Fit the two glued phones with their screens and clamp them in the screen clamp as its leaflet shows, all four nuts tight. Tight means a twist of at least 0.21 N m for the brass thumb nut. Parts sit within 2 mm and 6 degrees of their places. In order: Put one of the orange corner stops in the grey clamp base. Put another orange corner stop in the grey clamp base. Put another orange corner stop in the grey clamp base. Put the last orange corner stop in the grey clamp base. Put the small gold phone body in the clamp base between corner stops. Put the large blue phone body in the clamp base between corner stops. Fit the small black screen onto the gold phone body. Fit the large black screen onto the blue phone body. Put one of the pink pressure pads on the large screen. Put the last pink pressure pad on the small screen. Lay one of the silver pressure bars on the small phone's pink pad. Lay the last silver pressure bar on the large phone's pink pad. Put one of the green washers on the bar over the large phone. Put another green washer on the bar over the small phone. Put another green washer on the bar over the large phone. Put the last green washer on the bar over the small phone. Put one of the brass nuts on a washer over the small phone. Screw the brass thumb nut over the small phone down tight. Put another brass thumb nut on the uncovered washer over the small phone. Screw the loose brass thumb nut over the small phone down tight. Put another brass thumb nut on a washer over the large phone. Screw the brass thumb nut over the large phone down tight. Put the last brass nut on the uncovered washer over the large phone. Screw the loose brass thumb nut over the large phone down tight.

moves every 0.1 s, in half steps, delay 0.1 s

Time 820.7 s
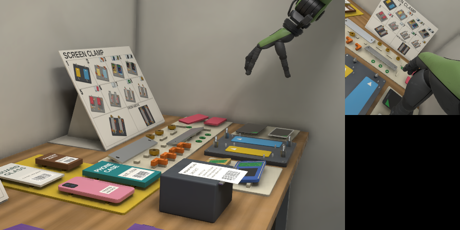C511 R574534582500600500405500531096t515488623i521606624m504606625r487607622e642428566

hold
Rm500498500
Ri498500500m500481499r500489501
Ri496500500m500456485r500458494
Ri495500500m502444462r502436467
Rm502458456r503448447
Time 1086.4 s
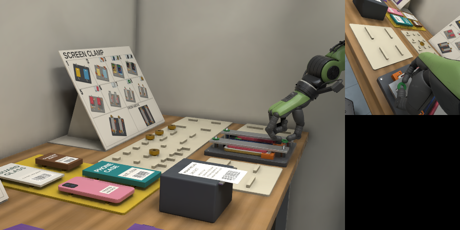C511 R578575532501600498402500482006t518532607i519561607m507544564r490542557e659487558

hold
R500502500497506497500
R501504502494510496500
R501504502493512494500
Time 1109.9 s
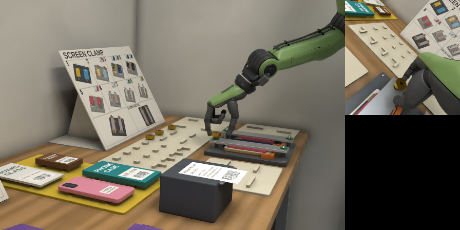C511 R538574550500600500400500509021t515524624i514576626m507543574r490540566e628499569

R516502524500504500500i501491499
R474502521500512500500i501490499
R432500514500518500500i501492499
R438498496i500499500
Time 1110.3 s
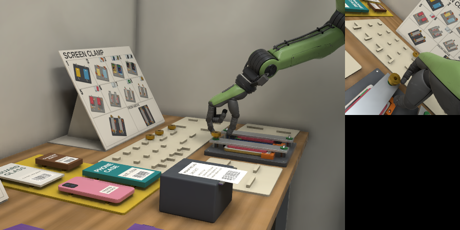C511 R536574554499600500401499515017t515524624i515568625m507543574r490540566e627497572

R477500481502500499500i500503500
R504498477500492500500
R508498477t505502500
R503498480500494500500t507503500
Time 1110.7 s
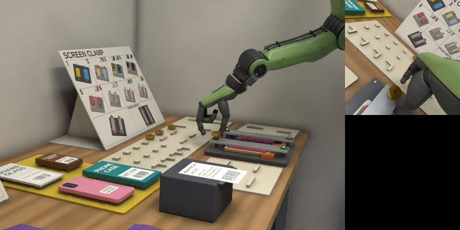C511 R532574552500600500401500515019t510522624i515569625m507543574r490540566e622501568

R496498478t508503500
R489498478500496500500t508504500
R483498479t508506500
R480498478499498503500t507509499
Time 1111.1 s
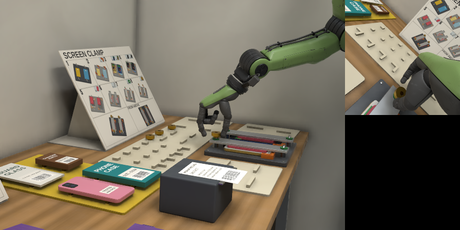C511 R532574548501600500401501512024t515518625i515570625m507543574r490540566e623502566

R486498475499496503500t504510499
R531500481500488500500t501510498
R575500490500484500500t497502500
R567500506500492500500t496497500
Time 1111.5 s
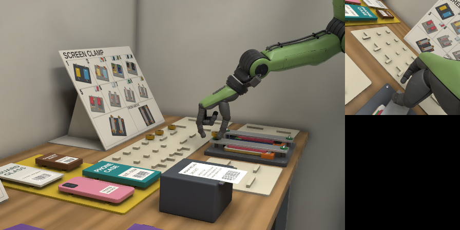C511 R534574544501600500400501507014t520528624i515570625m507543574r490540566e623503563

R522498519500502500500t496496501
R491500521500506500500
R485502523500506500500i498499500
R493502526500506500500i498498500
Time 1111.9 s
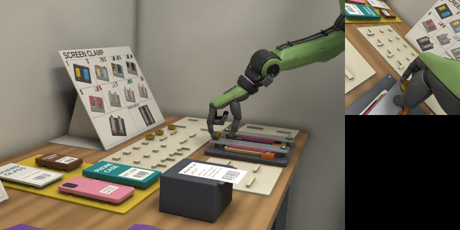C511 R538574545500600500400500506018t516524625i517572625m507543574r490540566e629500566

R502502527i498497500
R510502526501504497500i498495500
R515502522i499492499
R517502521i500490499
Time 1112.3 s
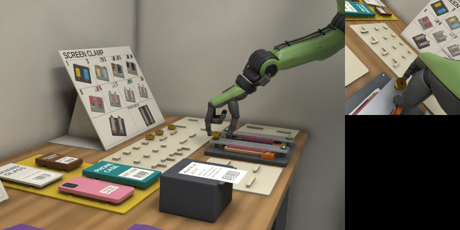C511 R538574550500600500400500509021t515524625i514577626m507543574r490540566e628499569

R511502523500504500500i501488498
R472502522500512500500i501488498
R433500515500518500500i501491498
R438498496i500501500
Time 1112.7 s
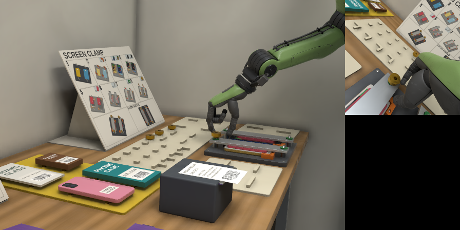C511 R536574554500600500401500514015t515524625i515566625m507543574r490540566e627497572

R476500482500500500500i500504501
R504500477500494500500i500505501
R508498477500494500500
R504498477500494500500t508502500
